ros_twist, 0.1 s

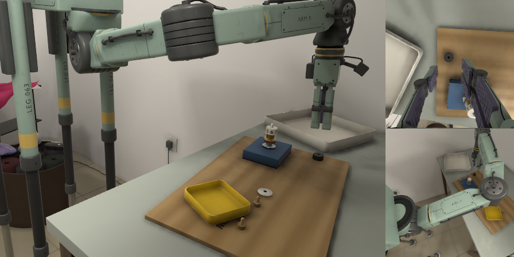R 763 254 118, 10 1 -99, 14 -99 0, 42. Base. Camera 917 -552 348, -52 78 -35, 82 58 7

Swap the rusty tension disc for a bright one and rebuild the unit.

twist: {linear: {x: -0.148, y: -0.091, z: 0.042}, angular: {x: 0.13, y: -0.29, z: 0.02}}
gripper: {position: 0.042}
cmd_vel: {linear: {x: 0.000, y: 0.000}, angular: {z: 0.00}}
